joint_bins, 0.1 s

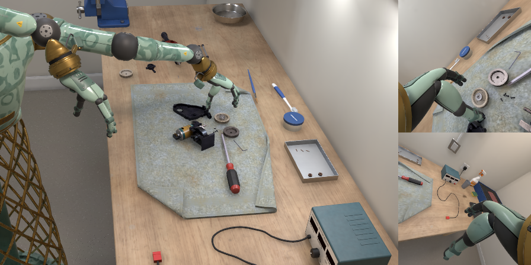R joints 157 -8 39 86 -42 -46 59, 434 12 291, 0 0 -100, 100 0 0, 81, tips 13 -10 103, 18 89 104, 3 90 105. L joints 91 17 -65 56 -85 36 147, 449 523 65, 0 0 -100, -64 -77 0, 71, tips 13 3 104, 20 -81 106, 5 -81 105. Torso joints 759. Camera 1055 -571 912, -42 67 -61, 83 56 5

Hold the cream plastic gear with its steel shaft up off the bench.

128 128 128 128 128 128 128 255 128 128 128 128 128 128 128 128 128 122 130 130 121 129 125 131 207 128 133 127 128 128 128 128 127 128 128
